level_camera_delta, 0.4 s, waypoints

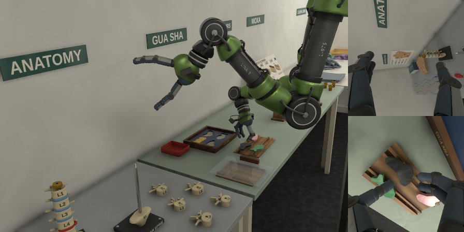R 320 673 1484, 0 100 0, -35 0 94, 44, tips 0 -31 129, 12 30 131, -12 30 131. L -86 218 914, -95 32 3, 32 95 0, 126, tips 0 75 145, 12 -74 147, -12 -74 147. Base. Camera 722, -2 33 94, 100 6 0

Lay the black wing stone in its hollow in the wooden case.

R500529500500500500501t500500500i500500500m500500500 L500500500 B500500500
